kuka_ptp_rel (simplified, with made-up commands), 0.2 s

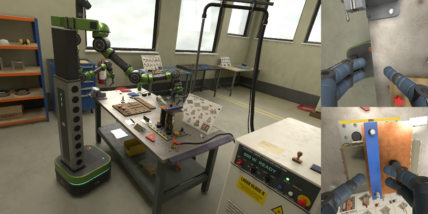R joints 54 46 60 -24 -84 -131, 442 -777 1045, 4 13 -99, 26 96 14, 31, tips 0 -25 145, 12 24 146, -12 24 146. L joints -9 0 116 7 -94 164, 444 160 972, -26 13 -96, 85 -43 -29, 30, tips 0 24 146, 12 -23 147, -12 -23 147. Torso joints 719. Base. Camera -952 -1634 1617, 75 55 -36, 62 -78 10

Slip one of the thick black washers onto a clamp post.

R: PTP_REL {A1 0.01, A2 -0.05, A3 0.13, A4 0.01, A5 -0.07, A6 -0.04}
R: GRIP(42.4)
R: SET_thumb({thumb_x 0.0, thumb_y -9.5, thumb_z 2.5})
R: SET_index({index_x 0.0, index_y 9.1, index_z 2.5})
R: SET_middle({middle_x 0.0, middle_y 8.2, middle_z 2.5})
L: GRIP(30.3)
